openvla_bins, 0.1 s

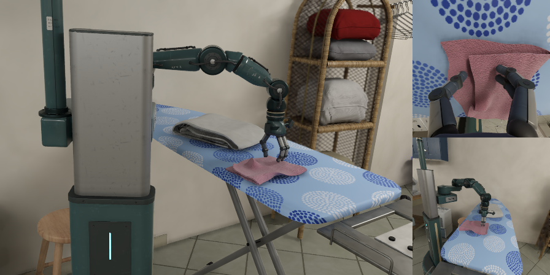R 226 61 1417, -2 97 25, 67 20 -72, 47, tips 0 -31 122, 10 30 123, -10 30 123. Camera 1385, 6 -96 -29

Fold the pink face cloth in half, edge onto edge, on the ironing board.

128 131 129 128 128 128 113 128 128 128 128 128 128 128 128 128
